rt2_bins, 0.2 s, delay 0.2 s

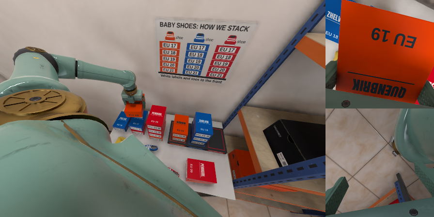R 26 -310 561, 0 0 -100, 1 100 0, 110. L 317 477 981, 1 0 -100, 64 -77 1, 98. Base. Head 41 50. Camera 86 50 1506, 48 42 -77, 65 -76 0

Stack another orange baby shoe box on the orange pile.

0 128 128 128 128 128 128 0 137 110 129 127 128 178 38 128 128 128 128 128
